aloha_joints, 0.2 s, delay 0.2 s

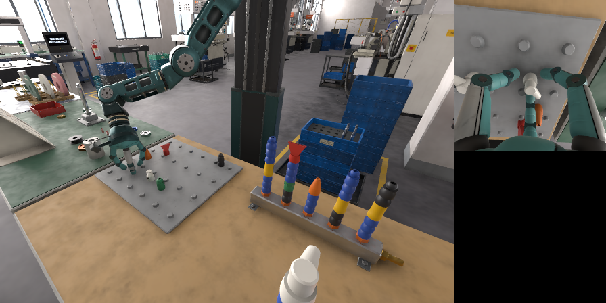R joints 46 31 45 40 -85 73, 438 -265 15, 1 0 -100, -59 -81 -1, 41, tips 0 -29 152, 25 14 152, -25 15 152. Torso joints 842. Base. Camera 815 308 438, -76 -38 -52, -45 89 -1
[0.799, 0.542, 0.781, 0.695, -1.489, 1.279, 0.28, 0.000, -0.029, 0.152, 0.025, 0.014, 0.152, -0.025, 0.015, 0.152, 0.842, 0.000, 0.000, 0.000]

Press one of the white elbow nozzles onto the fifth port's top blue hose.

[0.798, 0.542, 0.779, 0.696, -1.488, 1.278, 0.19, 0.000, -0.020, 0.152, 0.019, 0.011, 0.152, -0.019, 0.011, 0.152, 0.842, 0.000, 0.000, 0.000]
